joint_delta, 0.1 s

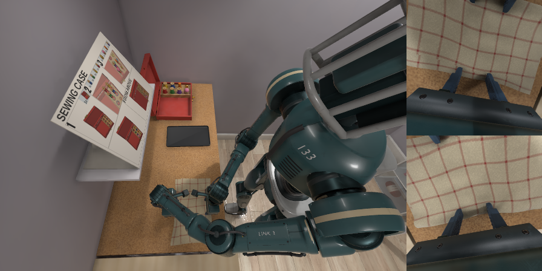R joints 15 -2 -58 87 5 -93 56, 330 50 18, 14 0 -99, 3 -100 0, 54. L joints 61 3 -95 41 84 -76 -139, 478 55 17, -25 0 -97, -2 100 0, 54. Torso joints 509. Base. Camera 419 292 949, -7 -58 -81, -100 3 7

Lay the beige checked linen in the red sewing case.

R499500500495500506500500 L497495500489499503494500 B500500500
